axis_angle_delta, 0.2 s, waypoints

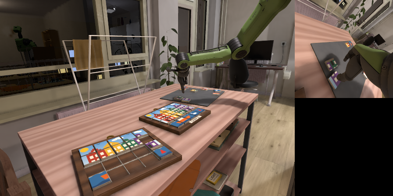R 344 -545 79, -15 -3 -99, -24 -97 7, 34, tips 15 13 125, 15 80 125, 6 43 74, -10 40 66. Base. Camera 669 442 335, -9 -95 -29, -99 11 -5

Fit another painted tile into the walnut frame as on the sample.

position: -0.5 0.6 -0.5; rotation: 0.22 0.35 -0.91 9.9; gripper: 3.5; thumb: 0.0 0.0 0.0; index: 0.0 -0.1 0.0; middle: 0.0 0.0 0.0; ring: 0.0 0.0 0.0
base: 0.0 0.0 0.0
